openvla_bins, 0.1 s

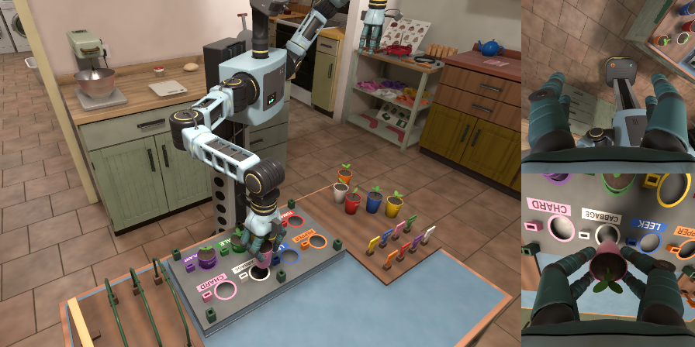R 6 188 806, -1 82 57, 73 -39 56, 31, tips 19 -24 130, 19 24 131, -19 23 131, -19 -23 131. L 407 -471 1201, -1 82 57, -46 50 -73, 112, tips 19 66 131, 19 -66 131, -19 -66 131, -19 66 131. Base. Camera 753, 1 -82 -57

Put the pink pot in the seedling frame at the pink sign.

112 135 124 128 131 130 37 128 128 128 128 128 128 128 128 128 128 128 128 128 128 128 128 128 128 255 128 128 128 128 128 128 128 128 128 128 128 128 128 128 128
